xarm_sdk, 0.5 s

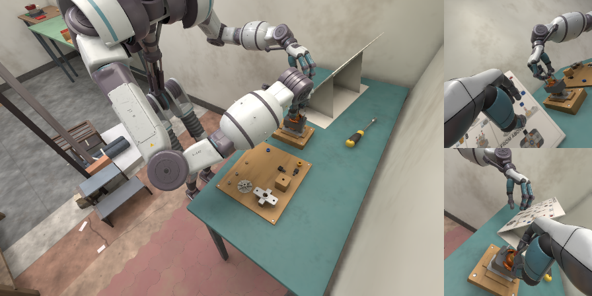R 574 190 934, 1 9 -100, 0 100 9, 3, tips 25 40 134, 27 72 136, 8 55 81. L 498 394 958, 53 -31 -79, -67 41 -61, 40, tips 21 -28 153, 30 -89 155, 6 -89 154. Base. Camera 802 -479 1524, -48 45 -76, 78 62 -12
right.set_servo_cartesian([573.7, 190.0, 934.5, 174.9, 0.4, -179.9])
right.set_gripper_position(23)
right.move_thumb(24.9, 39.6, 134.1)
right.move_index(27.0, 71.6, 135.5)
right.move_middle(8.4, 54.9, 80.9)
left.set_servo_cartesian([498.2, 393.8, 958.2, -142.1, 0.5, -121.1])
left.set_gripper_position(289)
left.move_thumb(21.5, -27.8, 153.2)
left.move_index(29.6, -88.5, 154.7)
left.move_middle(6.0, -88.8, 154.3)
base.move(0.0, 0.0, 0.0)

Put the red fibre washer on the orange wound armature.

right.set_servo_cartesian([573.6, 190.0, 934.8, 174.9, 0.4, -179.9])
right.set_gripper_position(58)
right.move_thumb(25.1, 35.3, 134.2)
right.move_index(26.6, 76.5, 135.6)
right.move_middle(8.4, 54.3, 81.3)
left.set_servo_cartesian([498.2, 393.6, 958.2, -142.1, 0.5, -121.1])
left.set_gripper_position(292)
left.move_thumb(21.6, -27.4, 153.3)
left.move_index(29.6, -88.4, 154.3)
left.move_middle(5.5, -88.7, 154.4)
